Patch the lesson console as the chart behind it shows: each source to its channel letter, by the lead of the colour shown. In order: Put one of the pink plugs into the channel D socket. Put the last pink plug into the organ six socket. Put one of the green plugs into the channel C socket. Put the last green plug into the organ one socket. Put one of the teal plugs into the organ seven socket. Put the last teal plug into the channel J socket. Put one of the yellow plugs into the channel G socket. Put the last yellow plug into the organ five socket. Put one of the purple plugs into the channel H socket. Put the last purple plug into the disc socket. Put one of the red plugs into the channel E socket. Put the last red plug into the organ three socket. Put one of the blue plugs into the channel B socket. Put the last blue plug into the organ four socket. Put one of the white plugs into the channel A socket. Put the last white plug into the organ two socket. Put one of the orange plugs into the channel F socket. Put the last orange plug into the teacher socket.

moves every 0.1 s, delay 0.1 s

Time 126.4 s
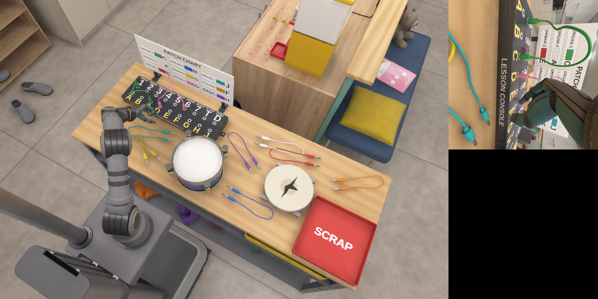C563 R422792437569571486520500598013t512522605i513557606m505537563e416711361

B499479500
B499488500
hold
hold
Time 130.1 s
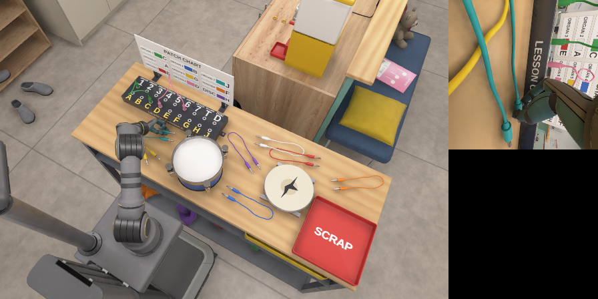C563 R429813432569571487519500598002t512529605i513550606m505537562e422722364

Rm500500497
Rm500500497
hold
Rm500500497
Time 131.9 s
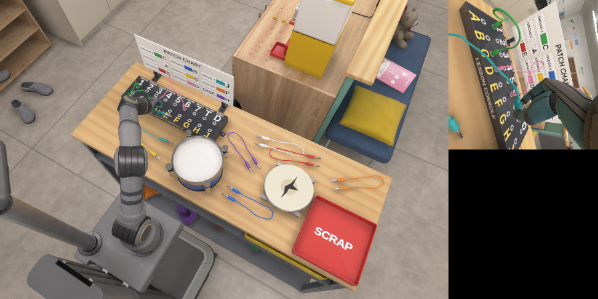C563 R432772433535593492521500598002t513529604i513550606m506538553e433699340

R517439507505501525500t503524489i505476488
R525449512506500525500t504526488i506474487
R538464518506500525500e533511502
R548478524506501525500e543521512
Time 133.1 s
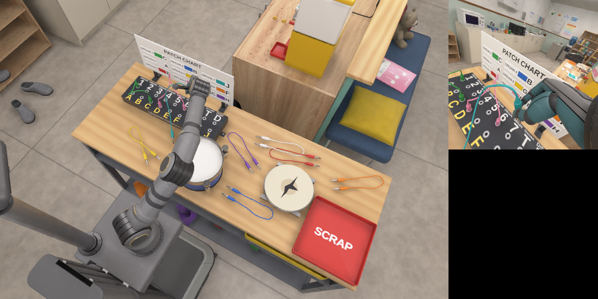C563 R462759450455589510523501597002t513529604i513550606m506538553e464718342

R508565503505501520500
R507559502505501516500
R505548501503501511500
R503536500502501507500
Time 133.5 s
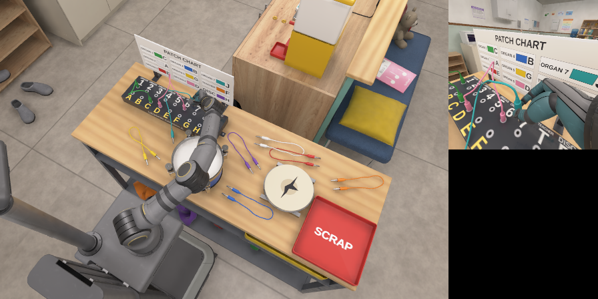C563 R464780451436575516524500597002t513529605i513550606m506538552e474734342

R501522500
R500511500
hold
hold
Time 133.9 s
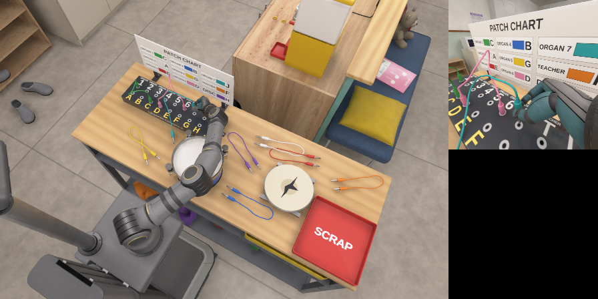C563 R465789451431570518525500597002t513529605i513550606m506538552e476741343

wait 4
R499499500
hold
hold
hold
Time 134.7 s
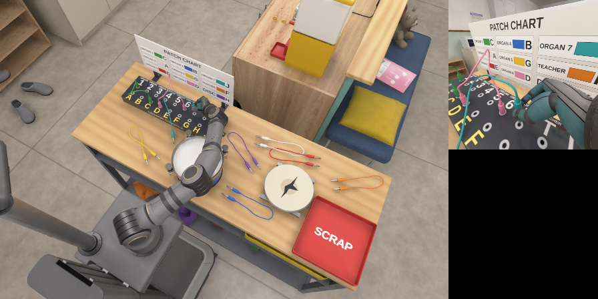C563 R465790451431571518525500597002t513529605i513550606m506538552e476741343

hold
R500503500
R499506501
R499509501
R499509501
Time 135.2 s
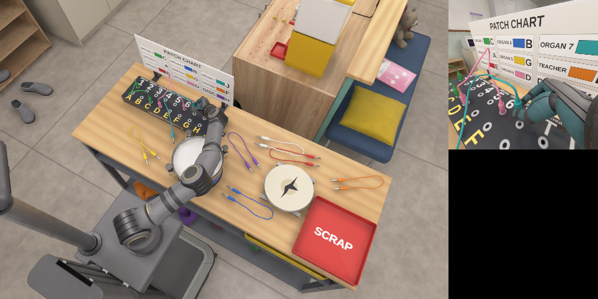C563 R464791452431571517525500597002t513529605i513550606m506538552e476741343

R500508500
R500506500
hold
hold
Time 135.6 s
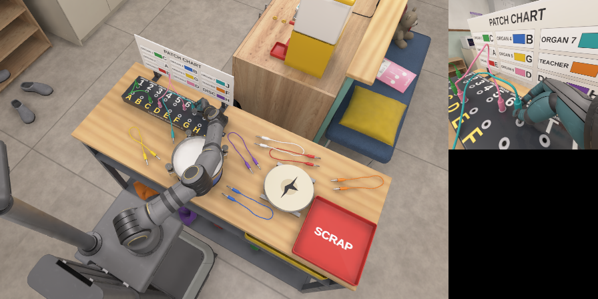C563 R464793452431571518525500597002t513529605i513550606m506538552e476743343

hold
R501500499
hold
hold
hold
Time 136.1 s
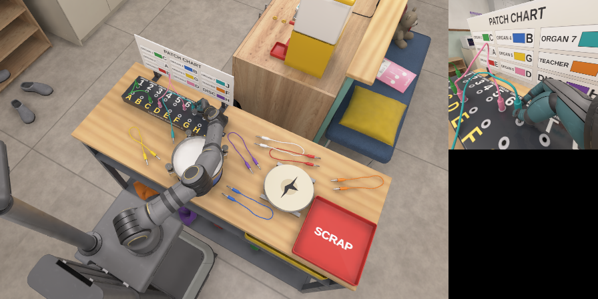C563 R464794452431571518525500597002t513529605i513550606m506538552e476743343

R501502499501500503500
R502504498501500505500
R502507498
R501509498
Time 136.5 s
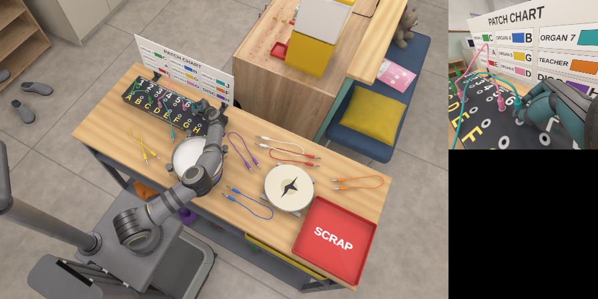C563 R464794452430569518525500597002t513529605i513550606m506538552e476744343

R500509499
R500508499t501514495i503484494
Rt500517494i503482493
Rt500514495i502485494
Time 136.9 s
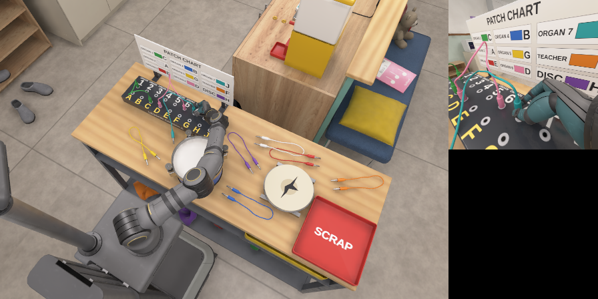C563 R465796451428567518525500597002t514529605i513550606m506538552e477747343

Rt501505499i501495499
Rt501499500i500501500
Rt501499500i500502500
Rt500498500
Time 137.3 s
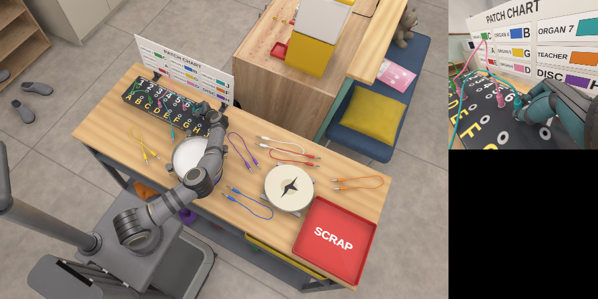C563 R465797451428567518525500597003t513529605i513551606m506538552e477747343

Rt500498500i499502500
R500500500t500495500i499505500m500500501
Ri500504499m500500502
Rt499498499i500501499m500499506
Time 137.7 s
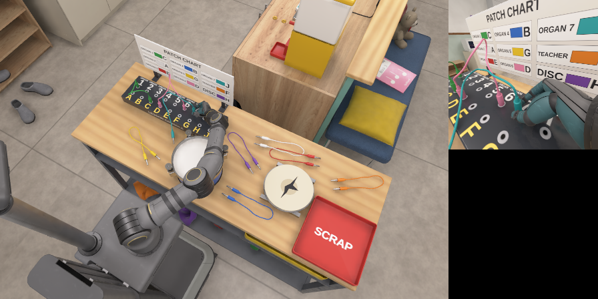C563 R465798451428567518525500597009t514525605i512555606m506538553e477747343

Rt499500500m500497505
R500498500500500499500m500499506
R499492500498500492500m499501503
R499485500496499485500i500499500m499501503
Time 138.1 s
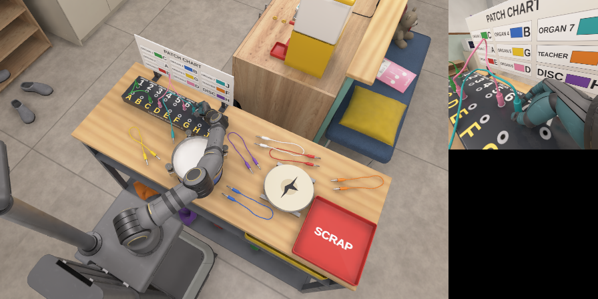C563 R465797451429568518525500597009t513524605i513556605m506536559e477747343

R498479501495499479500
R498478501494500476500m500500502
R497483501494500477500e480461506
R497490500495500478500
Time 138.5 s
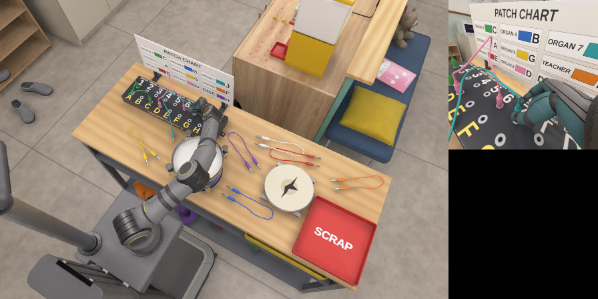C563 R464792451446583513524500597009t513524605i513555605m505537562e473736344

R497495500495500480500
R498497500495500481500
R498498500495500481500
R498498501495500481500t500504500i500497500
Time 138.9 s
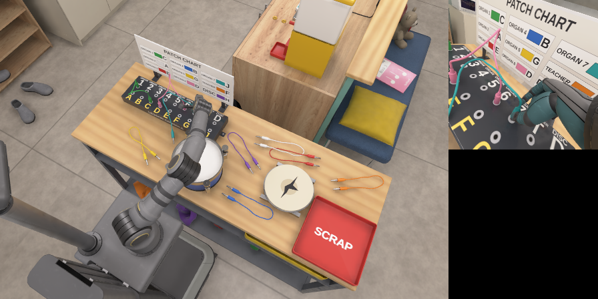C563 R464791451466594508524500597009t513524605i513555605m505537562e466726347

R498498501496500481500t500506500i501495500
R497498501496500482500t500506500i501495500
R498498500497500486500t500502500i500497500
Rt501508498i501492498m500500499
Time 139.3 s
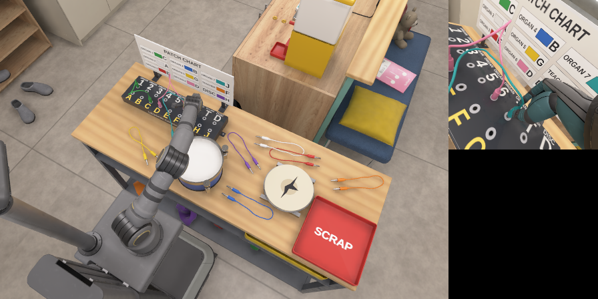C563 R464791452486599504524500597002t513529605i513551605m505537562e458720350

Rt500501500i500498500m500500501
R501500499t500508498i501494498m500500499
R501505500t501512496i502489496m500500497
R501510500t501511496i502490496m500500497
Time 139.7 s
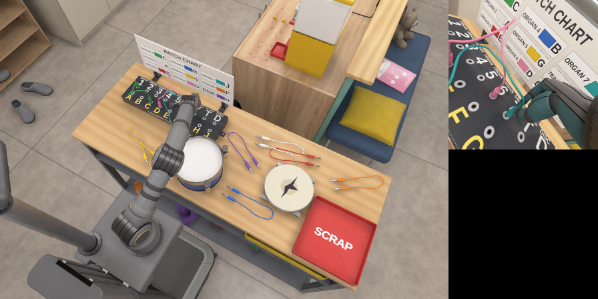C563 R464790451490600503524500597000t513532605i514548605m505537562e455718351

R500516500t500509497i501492497m500500497
R500521499t500507498i500493498m500500497
R500524499
R501526499t500509497i501492497m500500497
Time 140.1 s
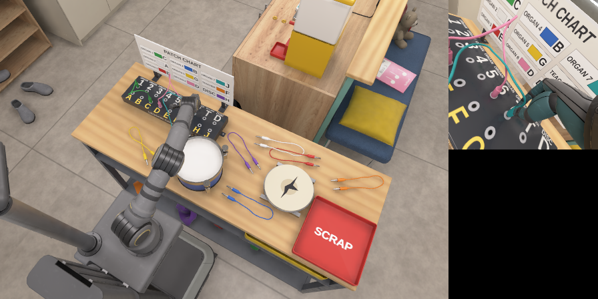C563 R464793452491599503524499597000t513532604i513548605m505537558e455719352

R501519499t500508498i501493498
Rt501506498i501496499m500500498
Rt500507498i501495499m500500498
hold
hold
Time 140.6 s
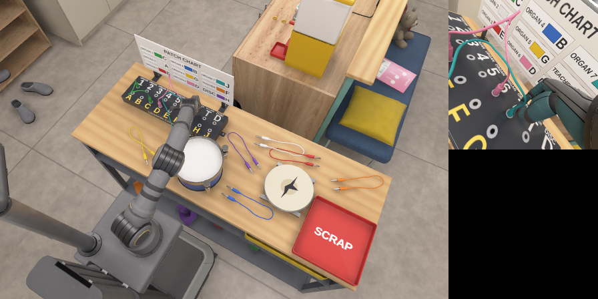C563 R464795452491599504524498597000t513532604i514547605m505537555e455720352

R500508499
R500501499t500505499i500496499
R501499499t500502500i500498500
R501498499t500499500i500500499
R501496499t500499500i500501500
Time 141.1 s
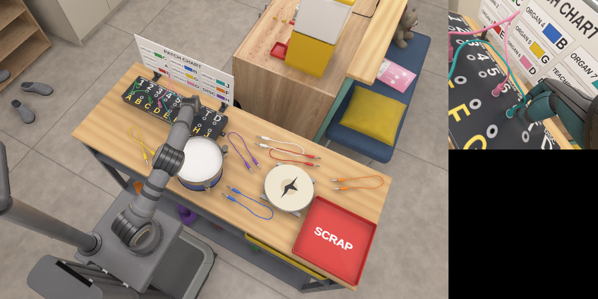C563 R464794452491600503524499597000t513532605i513548605m505537554e455719352

R501492500t500498500i500502500
R501484500t500497500i500502500
R500476500t500493500i500505500m500500501
R500470499t500492500i500506500m500501503
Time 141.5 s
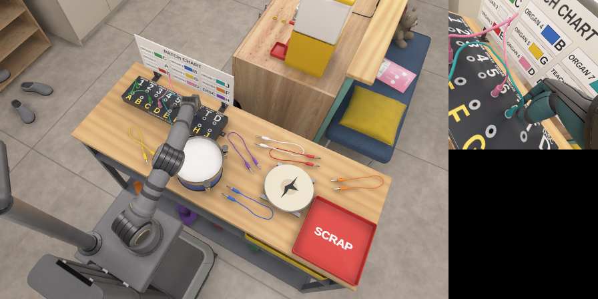C563 R464792452490600502524500597001t513530605i513550605m505537554e455718351

R500468499i499505500m500500503
R500475499i499503500m500498504
Rm500498504
Rt500499500i500501500
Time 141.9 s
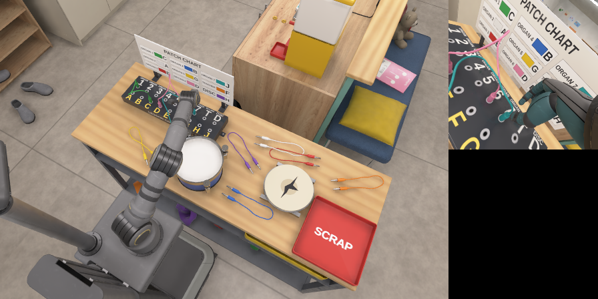C563 R464783451490600503524500597011t513523605i513556605m505537557e454715349

R501498500m500500502
Rm500500502
hold
R499499494m500501501
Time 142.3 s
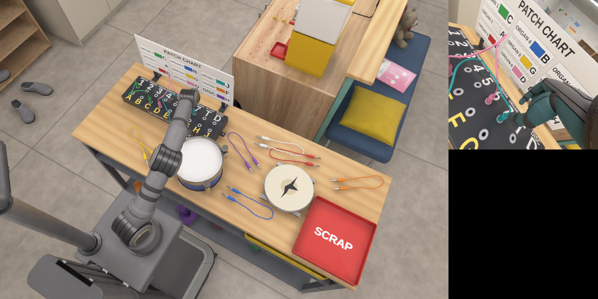C563 R464782451490600503524500597012t513522605i513557605m505535561e454715349

R496496484m500501501
R493492471
R489489459
R484489452499500498500
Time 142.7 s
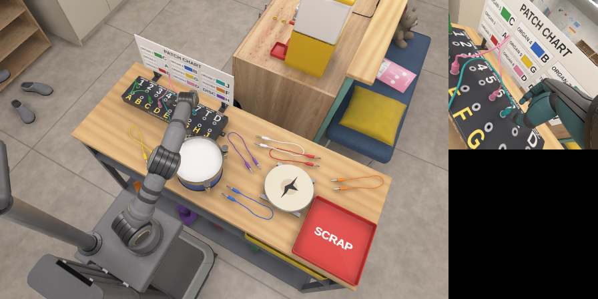C563 R462780446490600503524500597012t513522605i513557605m505536562e453711346

R478490449498500495500
R471493451497500490500
R465495453495500484500
R461498457494499480500
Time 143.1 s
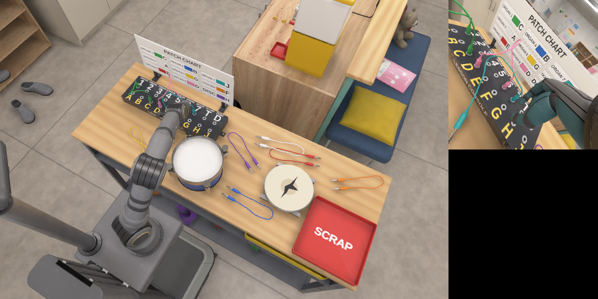C563 R455777430497600501524499597012t513522605i513557605m505536562e446699334

R460498460493499477500
R460499469493499476500
R461499483494500475500
R463503500494500474500e490505518
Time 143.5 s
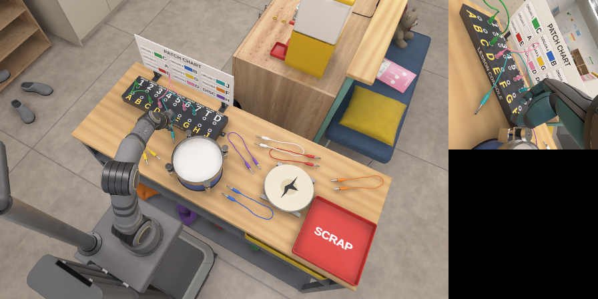C563 R443777417522597494523501597012t513522605i513557605m505536562e429692326

R466509515495500474500
R470519521495499474500
R475532518495499475500
R480542511495499477500
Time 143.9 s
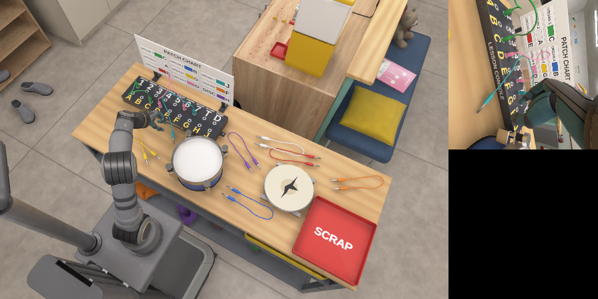C563 R433780421549586488523501597012t513522605i513557605m505536562e426695335

R485548505496499480500
R490545501497499485500
R495539499499499490500
R498528498499499494500
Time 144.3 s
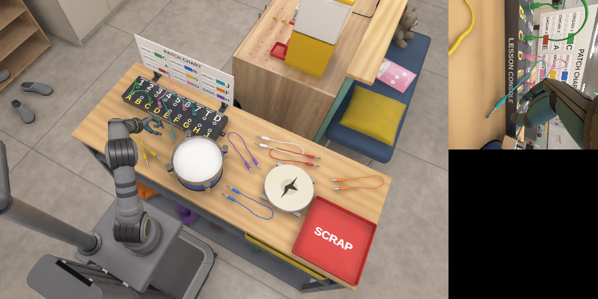C563 R428795423566573485522500597012t513522605i513557605m505536562e422705351

R500516499
hold
hold
hold
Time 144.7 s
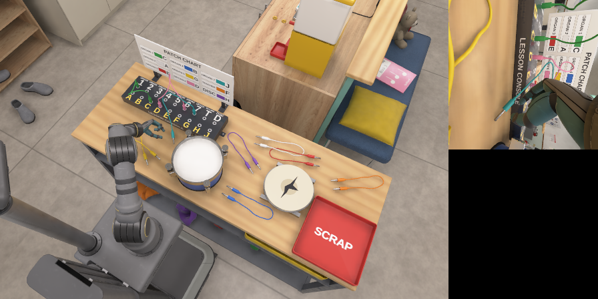C563 R428800423569571485521500598012t513522605i513557605m505536562e420710355

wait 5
R502491500500502501500
R502481500501504502500
R503469500501508503500
R503461500501512504500
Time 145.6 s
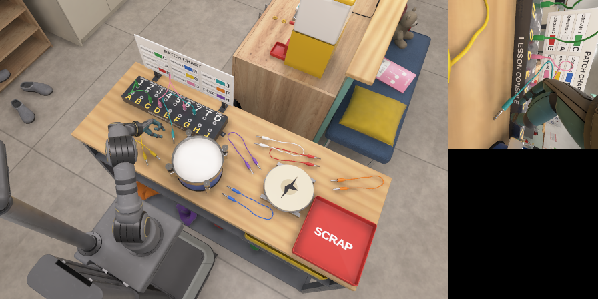C563 R428798423568571484523500597012t513522605i513557605m505536562e421709354

R503455501502517505500
R504452502502520506500
R504451502503523506500
R505450502503524507500
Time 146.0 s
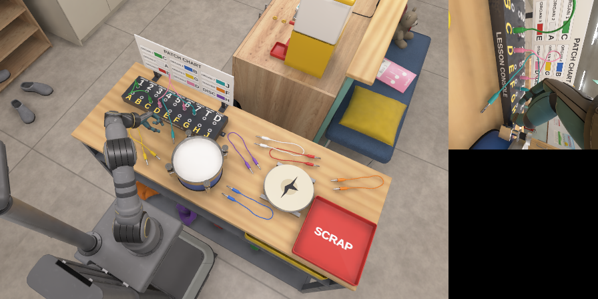C563 R428785423561575475538500592012t513522605i513557605m505536562e421705351

R505450501504524507500
R505451500504524506500
R506455495505524506500
R507462489505524505500
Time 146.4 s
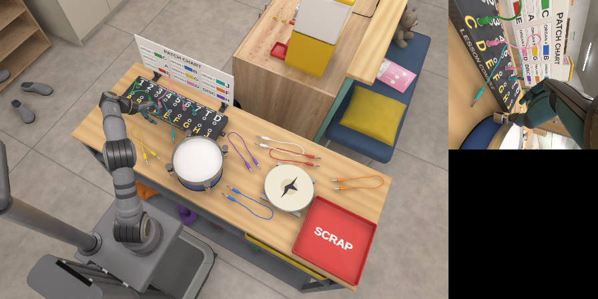C563 R429769423547580464562500579012t513522605i513557605m505536562e422704349

R509472480505524505500e506495493
R511481475505524504500
R514489477506524504500
R516494485506524504500
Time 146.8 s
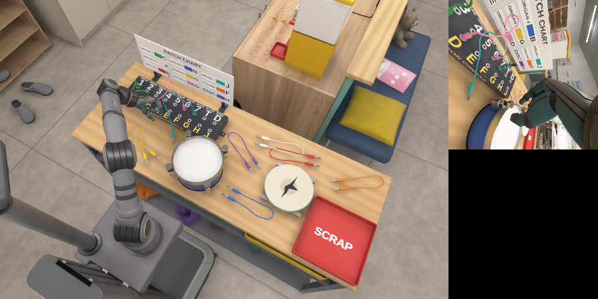C563 R431759418531585458580500560012t513522605i513557605m505536562e423702347

R519498502507524504500
R521500517507524503500
R521506526507524502500
R519512528507524502500
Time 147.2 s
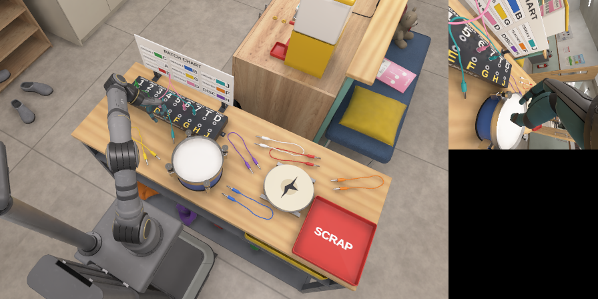C563 R436757416516589458593500536012t513522605i513557605m505536562e425704349

R515522522507524501500
R511531515507524501500
R508540507508524500500
R506545503508524500500
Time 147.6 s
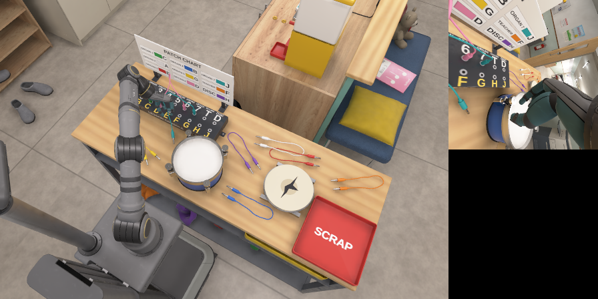C563 R441763424503593462600500509012t513522605i513557605m505536562e425714359

R505547500508524499500
R504548499508524499500
R503548498507523498500
R503548498507523498500
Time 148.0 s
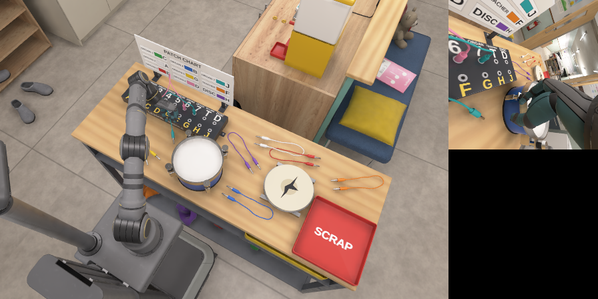C563 R442778425495596471598500482012t513522605i513557605m505536562e427721364

R503546499506520498500
R503544499505516499500
R502537499504511499500
R502530499
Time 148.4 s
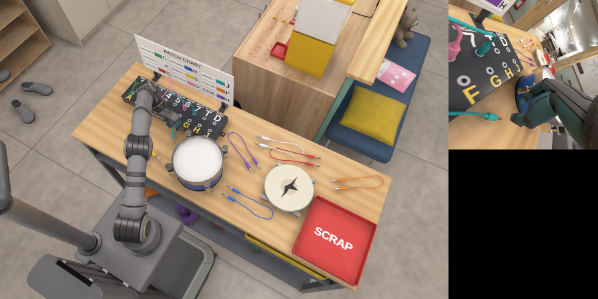C563 R442794425491597479592500460012t513522605i513557605m505536562e427728367

R501519500e504510504
R501510500500501500500
hold
R501500499
